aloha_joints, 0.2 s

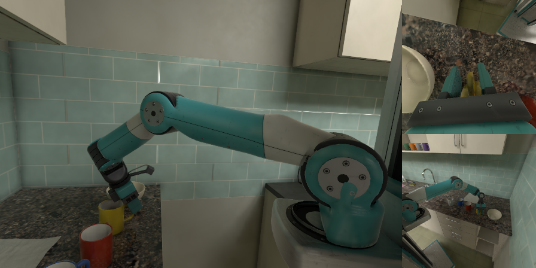R joints 16 73 59 39 55 -90, 723 -362 68, -31 -29 -91, -68 73 0, 35. Torso joints 849. Camera 411 267 440, 14 -98 -16, -99 -15 5
[0.278, 1.272, 1.031, 0.687, 0.962, -1.576, 0.37, 0.849]

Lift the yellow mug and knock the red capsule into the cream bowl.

[0.281, 1.268, 1.038, 0.675, 0.959, -1.568, 0.38, 0.849]
